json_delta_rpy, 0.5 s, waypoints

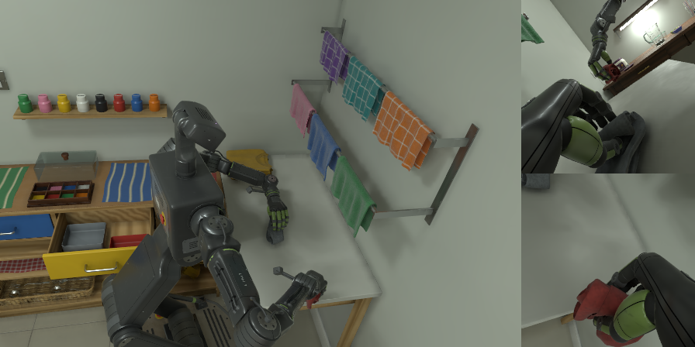R 355 -325 246, 8 4 -100, 84 54 9, 14, tips 14 26 125, 22 54 126, 4 56 126, -13 49 122, -28 50 109. L 415 30 208, -17 -63 -76, 18 74 -65, 21, tips 15 -29 124, 21 -65 125, 4 -65 125, -13 -65 122, -28 -67 109. Base. Camera -252 -944 1383, 40 69 -60, 90 -44 10

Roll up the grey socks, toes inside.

{"right": {"position": {"x": -0.1, "y": -0.1, "z": 0.4}, "grip": 0.01, "thumb": {"thumb_x": 1.4, "thumb_y": 4.0, "thumb_z": -1.0}, "index": {"index_x": -0.4, "index_y": -1.9, "index_z": -0.6}, "middle": {"middle_x": 0.1, "middle_y": -1.5, "middle_z": -0.7}, "ring": {"ring_x": 0.6, "ring_y": 0.5, "ring_z": -0.5}, "little": {"little_x": 0.2, "little_y": 0.8, "little_z": 0.0}}, "left": {"position": {"x": 7.3, "y": 26.0, "z": 5.8}, "rotation": {"roll": 13.7, "pitch": -3.7, "yaw": -0.4}, "grip": 0.24, "thumb": {"thumb_x": 0.1, "thumb_y": 1.0, "thumb_z": 0.1}, "index": {"index_x": -0.1, "index_y": -1.5, "index_z": 0.0}, "middle": {"middle_x": 0.0, "middle_y": -1.1, "middle_z": 0.0}, "ring": {"ring_x": 0.0, "ring_y": -1.4, "ring_z": 0.0}, "little": {"little_x": -0.4, "little_y": -1.2, "little_z": 0.0}}, "base": {"forward": 0.8, "left": 0.6, "turn_left": 0.0}}
